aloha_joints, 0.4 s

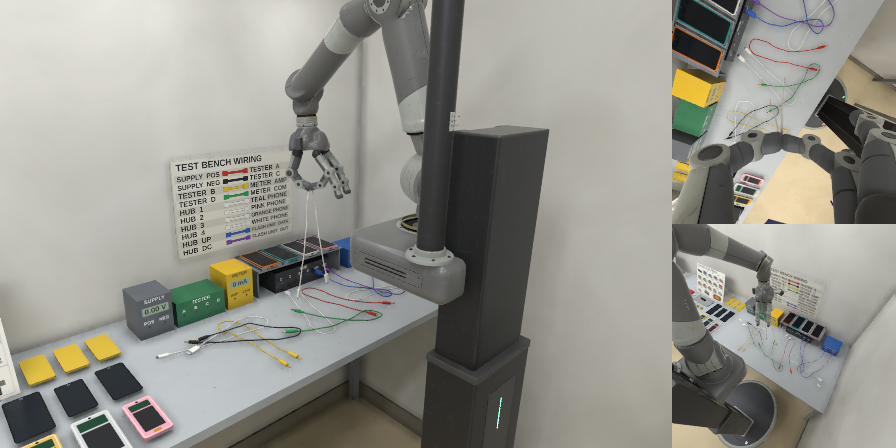R joints -58 11 -59 119 -153 -70 -12, 464 14 416, -7 -3 -100, -90 -43 8, 0, tips 0 -13 159, 30 94 176, 0 5 159, -30 95 176. Torso joints 878. Base. Camera -559 854 721, 71 -64 -30, -67 -74 1
[-1.011, 0.184, -1.033, 2.079, -2.662, -1.224, -0.204, 0.00, 0.000, -0.013, 0.159, 0.030, 0.094, 0.176, 0.000, 0.005, 0.159, -0.030, 0.095, 0.176, 0.878, 0.000, 0.000, 0.000]

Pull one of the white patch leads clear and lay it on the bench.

[-1.011, 0.184, -1.033, 2.078, -2.662, -1.225, -0.204, 0.00, 0.000, 0.002, 0.149, 0.030, 0.095, 0.177, 0.000, -0.015, 0.146, -0.030, 0.094, 0.176, 0.878, 0.000, 0.000, 0.000]
